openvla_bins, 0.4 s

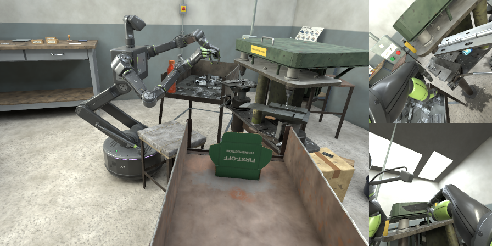R 165 -457 1562, 95 -15 26, 13 -57 -81, 0, tips 15 41 123, 17 51 125, 6 45 62, -10 44 56, -22 42 51. L 219 -436 1730, 13 91 40, -99 11 7, 10, tips 15 -29 124, 15 -65 125, 7 -43 74, -10 -41 66, -22 -39 60. Base. Camera 1253, 2 -91 -41

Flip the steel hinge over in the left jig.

151 156 140 88 163 147 0 128 128 129 128 127 128 128 128 128 128 128 128 128 128 128 130 134 131 128 128 128 27 128 128 128 128 128 128 128 128 128 128 128 128 128 128 128 128 128 128
